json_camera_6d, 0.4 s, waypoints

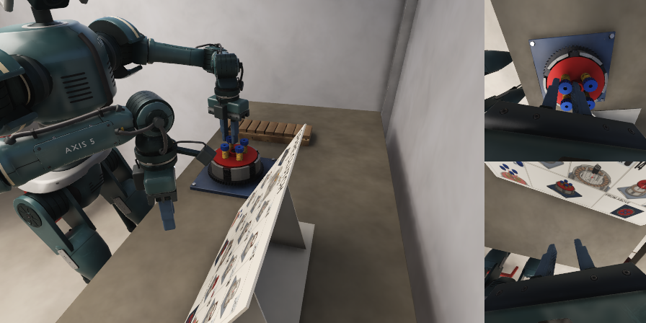R -140 103 596, 2 85 52, 22 51 -83, 35. L -36 -70 918, 3 85 52, 82 28 -50, 23. Base. Camera 531, -3 -85 -52
{"right": {"position": [-0.140, 0.103, 0.596], "rotation": [0.975, -0.132, 0.179, 0.222, 0.506, -0.834], "gripper": 0.035}, "left": {"position": [-0.036, -0.070, 0.918], "rotation": [0.575, -0.444, 0.688, 0.818, 0.278, -0.504], "gripper": 0.023}, "base": [0.000, 0.000, 0.000]}

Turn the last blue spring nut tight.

{"right": {"position": [-0.140, 0.103, 0.596], "rotation": [0.975, -0.132, 0.179, 0.222, 0.506, -0.834], "gripper": 0.035}, "left": {"position": [-0.036, -0.070, 0.918], "rotation": [1.000, -0.018, -0.025, -0.012, 0.526, -0.850], "gripper": 0.000}, "base": [0.000, 0.000, 0.000]}
